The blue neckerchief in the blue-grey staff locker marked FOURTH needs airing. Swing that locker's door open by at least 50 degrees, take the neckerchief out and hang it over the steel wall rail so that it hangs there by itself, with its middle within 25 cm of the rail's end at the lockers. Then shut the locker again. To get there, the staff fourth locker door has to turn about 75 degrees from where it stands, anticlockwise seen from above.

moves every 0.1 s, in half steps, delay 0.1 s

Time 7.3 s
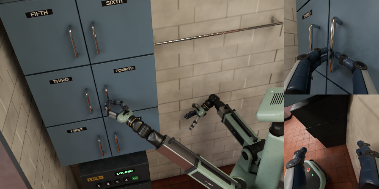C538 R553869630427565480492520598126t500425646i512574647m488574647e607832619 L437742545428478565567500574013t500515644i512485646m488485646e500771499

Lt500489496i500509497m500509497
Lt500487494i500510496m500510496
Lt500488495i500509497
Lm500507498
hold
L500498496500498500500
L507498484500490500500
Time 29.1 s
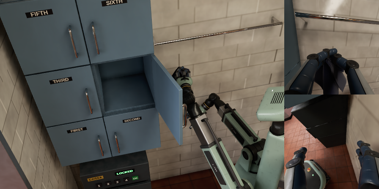C538 R553867630427565480492520598126t500425646i512574647m488574647e608831619 L539739610498489599600501502000t500502645i512506643m488490648e550764534

R499446498e500448500 L499446498e500446500
R500438500e500440500 L499438498e500438500
R500430500e500434500 L499430498e498430501
R500430500e500434500 L499430498e500430500
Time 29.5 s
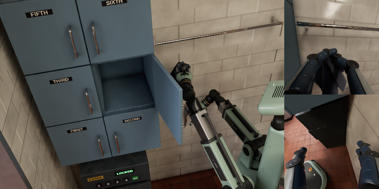C538 R553857630427565480492520598126t500425646i512574647m488574647e607823619 L539730609498489599600501502000t500502645i512506643m488490648e550756534

R499436498e500440500 L499436498e500436500
R499438498e500442500 L500438500e500440500
R499444498e500446500 L500444500e500444500
R500444500e500446500 L500444500e500444500
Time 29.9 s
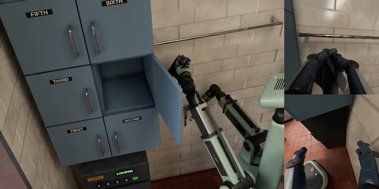C538 R553846630427565480492520598126t500425646i512574647m488574647e607812619 L539719609498489599600501502000t500502645i512506643m488490648e549745534

R500444500e501446502 L499444498e500444500
R498442501e501444502 L499442498e500442500
R500442500e500444500 L497440499e500442500
R499448498e500450500 L497448499e500448500
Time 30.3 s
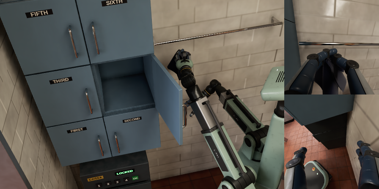C538 R553837630427565480492520598126t500425646i512574647m488574647e608802619 L539710609498489599600501502000t500502645i512506643m488490648e550735534

R499448498e500450500 L499448498e500448500
R499444498e500446500 L499446498e500446500
R500442500e500444500 L500442500e500444500
R500446500e501448502 L500446500e500446500
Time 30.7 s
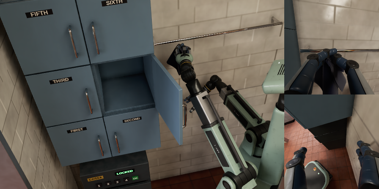C538 R553828630427565480492520598126t500425646i512574647m488574647e607793619 L539701609498489599600501502000t500502645i512506643m488490648e549726534

R500448500e501448502 L500446500e500448500
R500444500e500446500 L499444498e500444500
R499442498e500444500 L499442498e500442500
R499442498e500444500 L499442498e500442500
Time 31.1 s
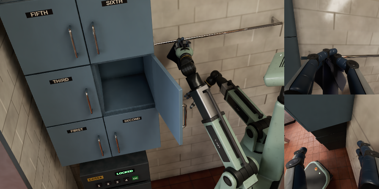C538 R554819630427565480492520598126t500425646i512574647m488574647e608784619 L539691610498489599600501502000t500502645i512506643m488490648e549717534

R497442499e500444500 L499442498e500442500
R498442501e500444500 L499442498e500442500
R500440500e500444500 L498442501e500442500
R500446500e500448500 L498446501e499448503
